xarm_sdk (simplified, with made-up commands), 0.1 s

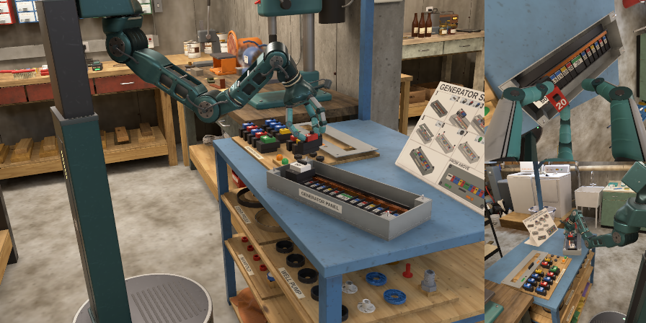R 469 -458 179, 7 -47 -88, -80 -55 24, 50, tips 0 -30 153, 34 20 153, -27 16 153. Base. Camera -310 -1545 576, 42 84 -34, 88 -47 -6
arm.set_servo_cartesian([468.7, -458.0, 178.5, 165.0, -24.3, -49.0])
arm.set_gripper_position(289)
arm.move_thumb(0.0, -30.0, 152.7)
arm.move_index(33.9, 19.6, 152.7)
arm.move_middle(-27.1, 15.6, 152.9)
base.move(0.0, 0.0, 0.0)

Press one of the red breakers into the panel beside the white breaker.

arm.set_servo_cartesian([457.2, -481.4, 139.3, 164.9, -24.4, -48.3])
arm.set_gripper_position(205)
arm.move_thumb(0.0, -20.2, 149.6)
arm.move_index(33.7, 19.7, 152.8)
arm.move_middle(-12.0, 7.4, 147.1)
